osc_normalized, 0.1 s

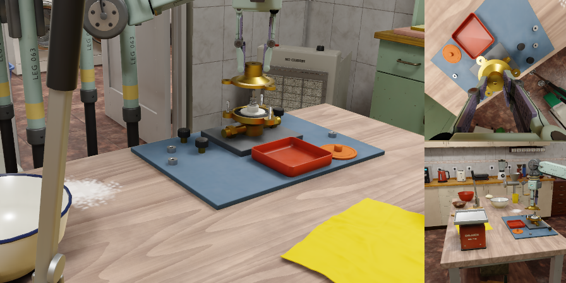R 684 41 165, 0 0 -100, -71 -70 0, 31. Camera 1341 -631 371, -70 61 -36, 65 76 2

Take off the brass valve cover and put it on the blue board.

[0.062, -0.096, -0.016, 0.000, 0.000, 0.000, 0.60]
